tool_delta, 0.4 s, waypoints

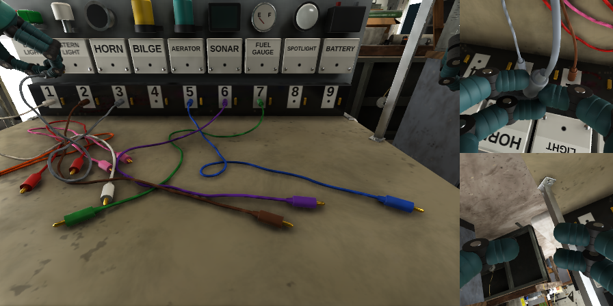R 344 62 314, 0 74 67, -93 -25 28, 26, tips 0 -22 130, 12 21 131, -12 21 131. L -345 60 436, 23 79 56, -97 21 10, 0, tips 0 10 131, 12 -13 132, -12 0 127. Base. Head 0 29. Camera 194, 0 48 88, 100 0 0

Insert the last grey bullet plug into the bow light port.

R500500500500500500499t500500500i500500500m500501500 L459611484480495471500t500491494i500515491m500500500 B500500500
